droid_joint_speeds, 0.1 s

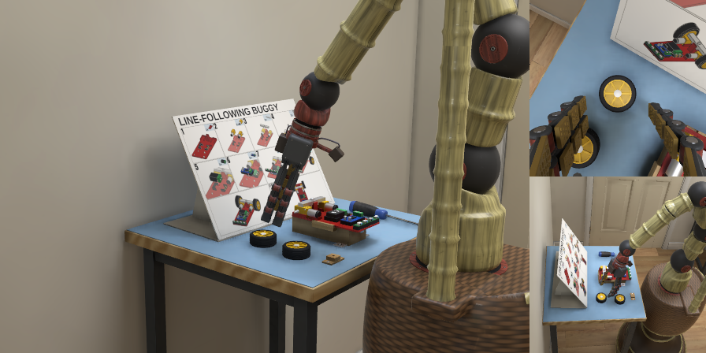R joints -3 -15 30 128 22 20 -46, 432 58 80, 29 14 -95, 50 -87 2, 78. Torso joints 122. Camera -536 1262 534, 62 -75 -24, -77 -64 1

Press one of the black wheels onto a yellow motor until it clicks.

[0.02, -0.02, 0.17, -0.06, 0.28, -0.12, -0.18, 0.41, 0.000]
